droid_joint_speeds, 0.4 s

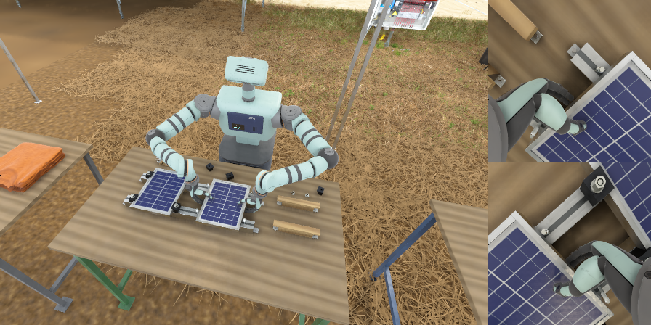R joints 71 52 -54 99 -121 97 -63, 519 -89 49, -1 82 -57, 1 -57 -82, 44, tips 13 11 104, 17 67 105, 4 68 105. L joints 83 57 -72 101 -108 81 -52, 516 80 48, 2 -82 -58, 1 -58 82, 44, tips 13 -11 104, 18 -67 106, 4 -68 106. Torso joints 203. Base. Camera 1162 195 966, -71 -13 -70, -21 98 3

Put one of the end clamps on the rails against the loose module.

[0.00, 0.08, 0.03, 0.05, 0.04, 0.03, -0.01, 0.45, 0.000, 0.000, 0.000, 0.000, 0.000, 0.000, 0.000, 0.000, 0.000, 0.01, 0.09, 0.02, 0.04, 0.04, 0.03, -0.06, 0.45, 0.000, 0.000, 0.000, 0.000, 0.000, 0.000, 0.000, 0.000, 0.000, 0.000, 0.000, 0.000, 0.000]
